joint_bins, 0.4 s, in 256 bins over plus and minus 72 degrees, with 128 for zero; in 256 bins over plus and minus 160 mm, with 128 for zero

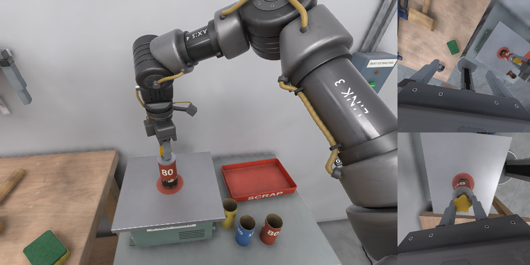R joints 122 5 -128 87 -56 34 -101, 570 -100 355, 0 0 -100, -100 -3 0, 35. L joints 143 6 -140 67 -81 63 132, 568 212 582, 0 0 -100, 0 -100 0, 110. Torso joints 931. Base. Camera 131 -31 754, 74 -30 -61, -37 -93 0

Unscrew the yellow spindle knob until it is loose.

132 126 121 129 137 132 51 3 128 128 128 128 128 128 128 255 128 128 128 128
